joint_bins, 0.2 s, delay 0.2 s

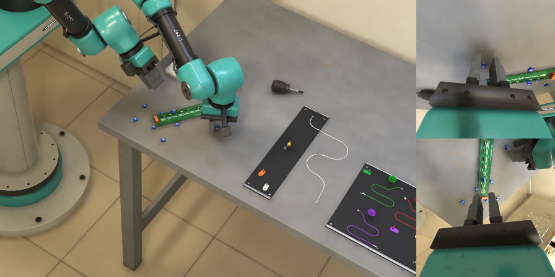R joints -16 43 123 -134 30 63, 626 0 102, 61 8 -79, 78 -23 58, 15. L joints -17 76 44 -21 68 -36, 819 24 27, -1 1 -100, -88 -47 0, 20. Camera 1380 -1098 1416, -30 58 -75, 84 53 7

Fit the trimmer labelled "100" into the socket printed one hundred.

128 128 128 128 128 128 40 128 129 128 128 127 127 55
